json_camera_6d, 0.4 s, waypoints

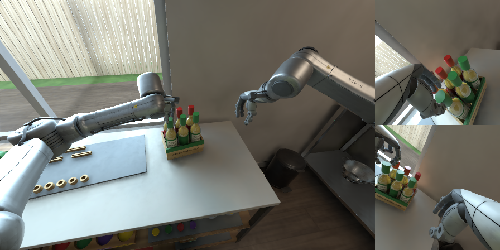R 226 -29 580, 0 76 65, -17 -64 75, 35, tips 14 25 134, 26 76 136, 7 77 135, -11 44 71. L -87 -36 681, 0 76 65, -17 64 -75, 38, tips 14 -24 134, 25 -78 135, 6 -78 135, -11 -44 70. Base. Camera 1486, 0 -76 -65
{"right": {"position": [0.226, -0.029, 0.580], "rotation": [-0.986, 0.105, -0.129, -0.167, -0.641, 0.749], "gripper": 0.035, "thumb": [0.014, 0.025, 0.134], "index": [0.026, 0.076, 0.136], "middle": [0.007, 0.077, 0.135], "ring": [-0.011, 0.044, 0.071]}, "left": {"position": [-0.087, -0.036, 0.681], "rotation": [0.985, 0.110, -0.132, -0.172, 0.641, -0.748], "gripper": 0.038, "thumb": [0.014, -0.024, 0.134], "index": [0.025, -0.078, 0.135], "middle": [0.006, -0.078, 0.135], "ring": [-0.011, -0.044, 0.070]}, "base": [0.000, 0.000, 0.000]}

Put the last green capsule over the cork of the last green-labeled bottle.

{"right": {"position": [0.226, -0.029, 0.580], "rotation": [-0.986, 0.106, -0.128, -0.167, -0.641, 0.749], "gripper": 0.035, "thumb": [0.014, 0.025, 0.134], "index": [0.026, 0.076, 0.136], "middle": [0.007, 0.077, 0.135], "ring": [-0.011, 0.044, 0.071]}, "left": {"position": [-0.122, -0.045, 0.615], "rotation": [0.985, 0.111, -0.131, -0.172, 0.641, -0.748], "gripper": 0.038, "thumb": [0.014, -0.023, 0.134], "index": [0.025, -0.078, 0.135], "middle": [0.006, -0.078, 0.135], "ring": [-0.011, -0.044, 0.071]}, "base": [0.000, 0.000, 0.000]}
